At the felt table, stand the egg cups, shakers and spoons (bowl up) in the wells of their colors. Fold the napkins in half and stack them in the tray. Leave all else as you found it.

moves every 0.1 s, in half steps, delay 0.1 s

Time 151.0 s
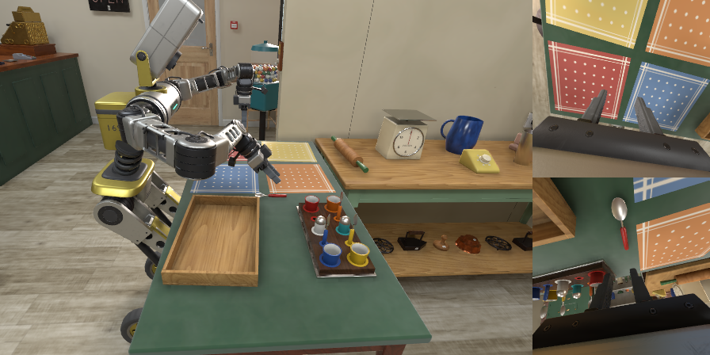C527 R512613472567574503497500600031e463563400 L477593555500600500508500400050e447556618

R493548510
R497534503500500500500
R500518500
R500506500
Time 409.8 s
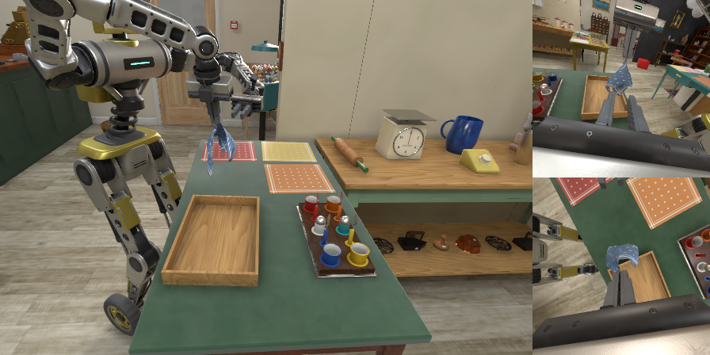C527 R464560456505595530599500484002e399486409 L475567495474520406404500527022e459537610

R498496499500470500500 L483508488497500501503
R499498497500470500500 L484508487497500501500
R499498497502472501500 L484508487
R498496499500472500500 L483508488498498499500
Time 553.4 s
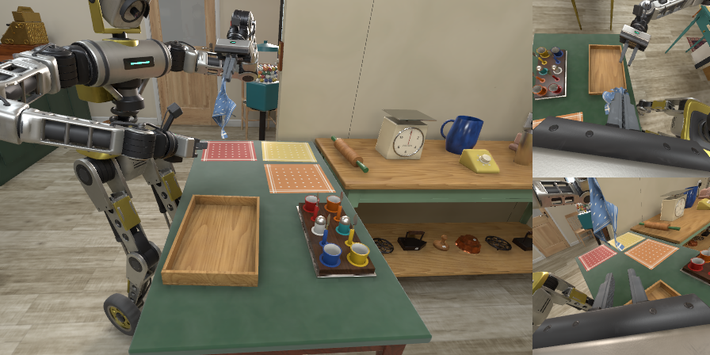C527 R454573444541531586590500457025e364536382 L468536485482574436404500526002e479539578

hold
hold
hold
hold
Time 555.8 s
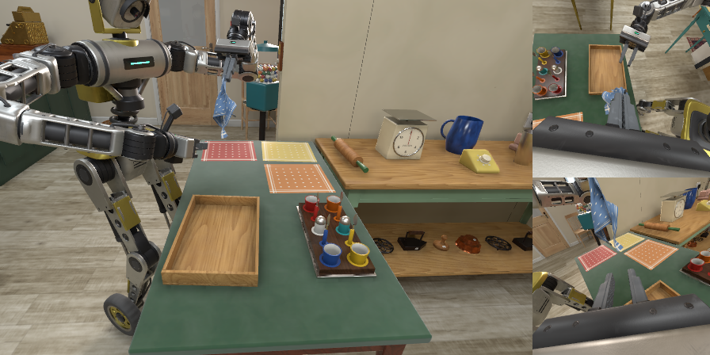C527 R454573444541531586590500457025e364537382 L468536485482574436404500526002e479539578

hold
hold
hold
hold
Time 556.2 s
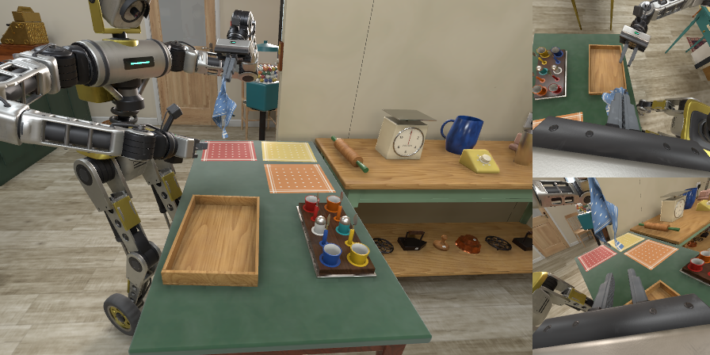C527 R454573444541531586590500457025e364537382 L468536485482574436404500526002e479539578

hold
hold
L500500500501494503500
L500500500504488506500
L500500500507482509500
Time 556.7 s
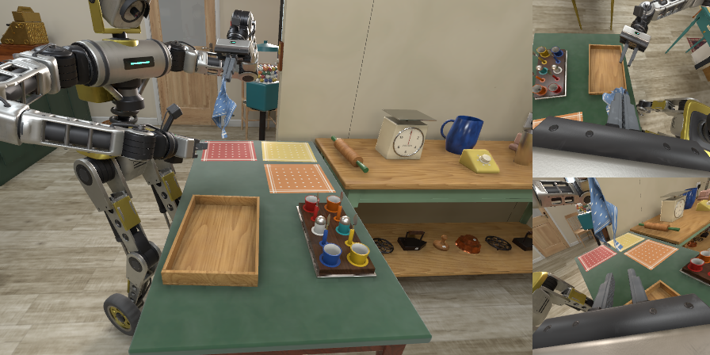C527 R454573444541531586590500457025e364537382 L468536485483574436403499525002e479539578

L500500500510480513500
L500498500509478515500
L500498500508476517500
L500500500511474516500
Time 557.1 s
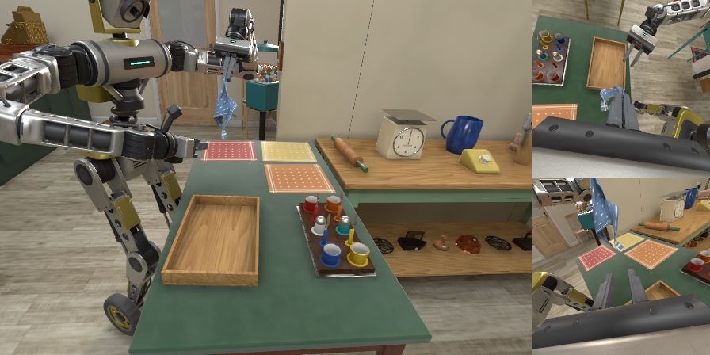C527 R454573444541531586590500457025e364537382 L468536485485577438401489510002e480537577

L501500498511474516500
L501500498509476515500
L500500500509476515500
L500500500509474515500
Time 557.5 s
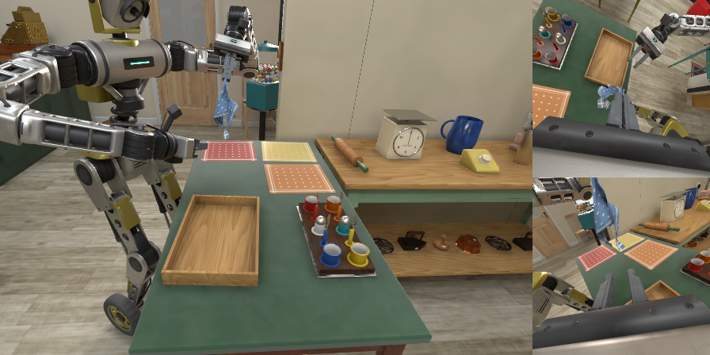C527 R454573444541531586590500457025e364537382 L468536485488580441403478491002e481535576

L500500500511474516500
L500500500511476516500
L500500500509476515500
L500500500509474515500
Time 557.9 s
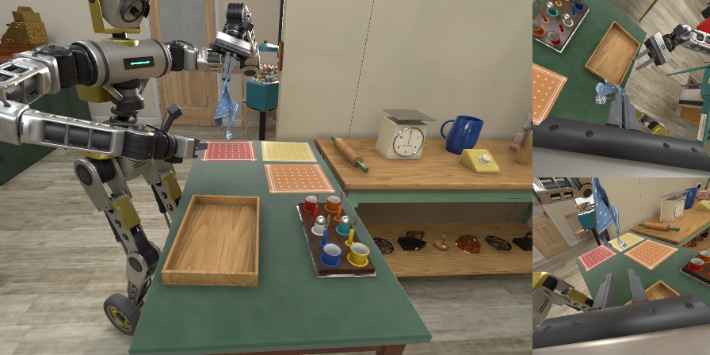C527 R454573444541531586590500457025e364537382 L468536485489583445410469471002e481532574

L500498500509474515500
L500498500510476517500
L500500500510476517500
L500500500509476515500
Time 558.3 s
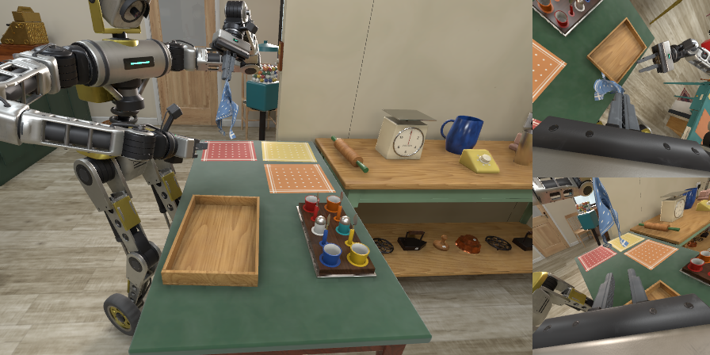C527 R454573444541531586590500457025e364537382 L468535485489585448421461453002e482530572

L499500502509476515500
L499500502509474515500
L500500500509474515500
L498500499510474513500
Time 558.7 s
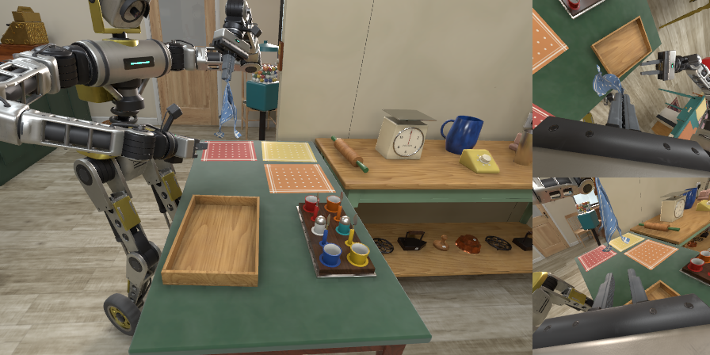C527 R454573444541531586590500457025e364537382 L468535485489587452436457436002e482529571

L498500499510474513500
L500500500508472512500e500486500
L502500501506472511500
L500500500506472511500
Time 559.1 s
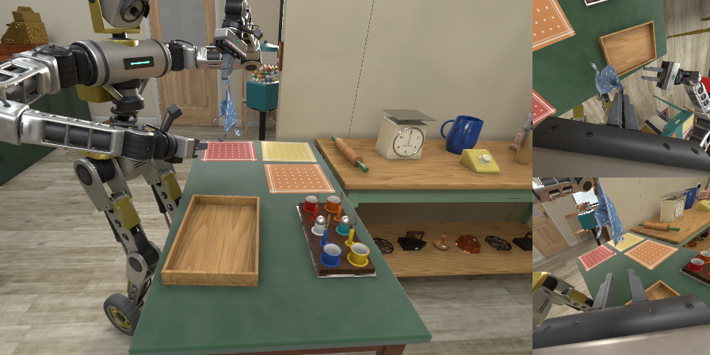C527 R454573444541531586590500457025e364536382 L467536485489589456455456422002e482526569

L501500498506472511500
L501498498507472509500
L500500500507472509500
L500500500507472509500
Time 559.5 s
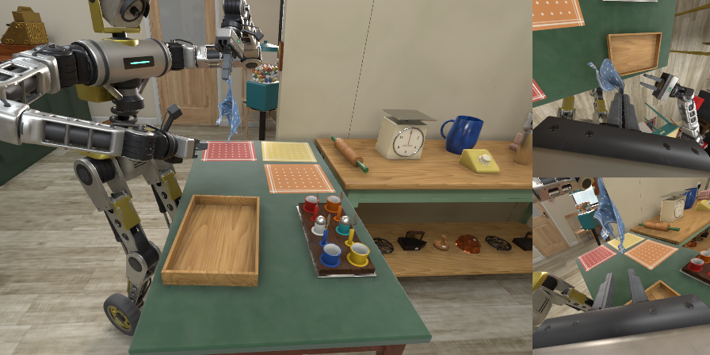C527 R454573444541531586590500457025e364536383 L468535485491590458475457413002e482524568

L500500500506472511500
L500500500506472511500
L500500500507472509500
L500500500507472509500
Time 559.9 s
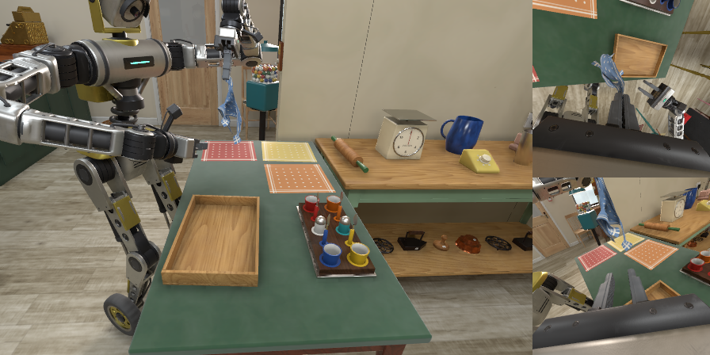C527 R454573444541531586590500457025e364536383 L468535485492592461498460408002e483523568

L500500500506472511500
L500500500506472511500
L500500500507472509500
L500500500507472509500
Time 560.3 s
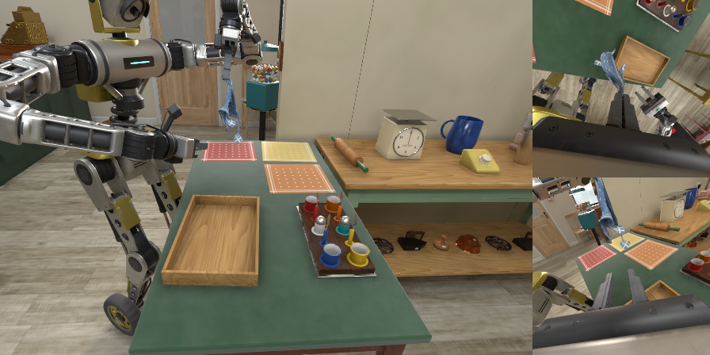C527 R454573444541531586590500457025e364536383 L468535485493593464520466408002e483521566

L499500502508472512500
L499500502508472512500
L500500500507474509500
L500500500505476509500
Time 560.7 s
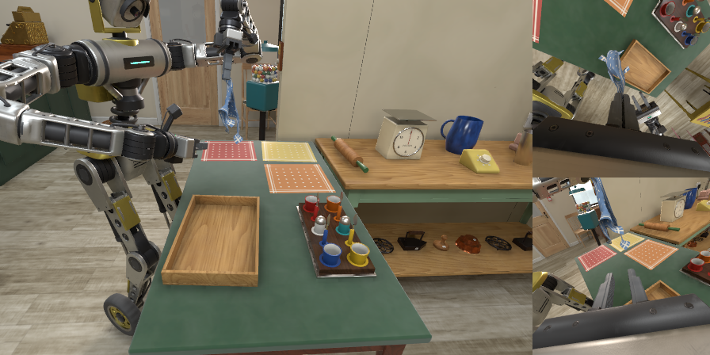C527 R454573444541531586590500457025e364536383 L467535485493594468541473413002e483519565

L500500500505480509500
L500500500504484506500
L500500500503488503500
hold
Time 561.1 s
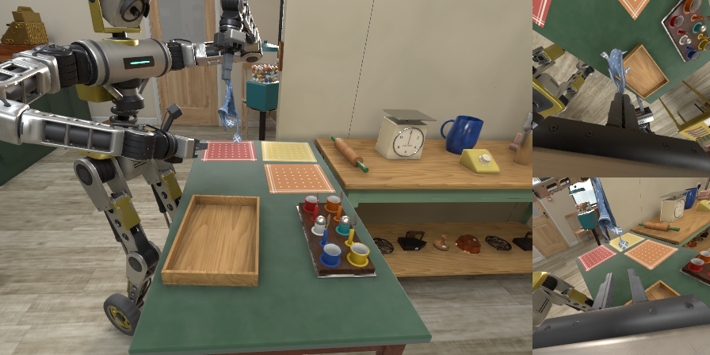C527 R454573444541531586590500457025e364536383 L467535485492595470555479419002e483518564

hold
hold
hold
hold
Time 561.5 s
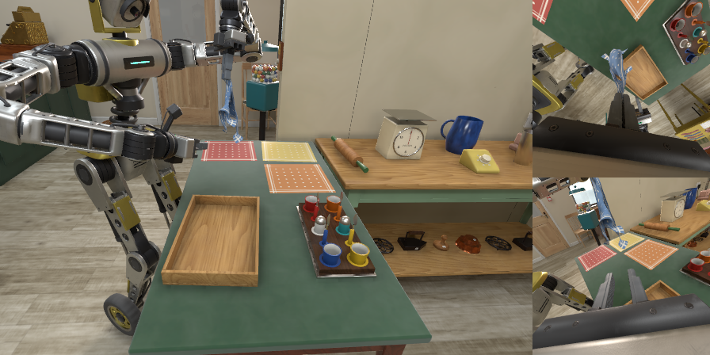C527 R454573444541531586590500457025e364536383 L467535485492595470558480421002e483518564

hold
hold
hold
hold
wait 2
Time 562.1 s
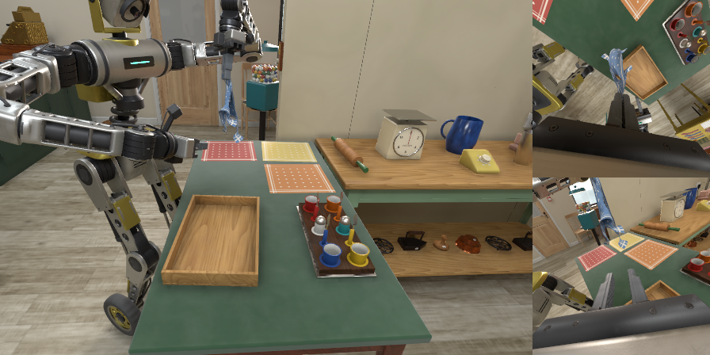C527 R454573444541531586590500457025e364536383 L467535485492595470557480421002e483518564

hold
hold
hold
hold
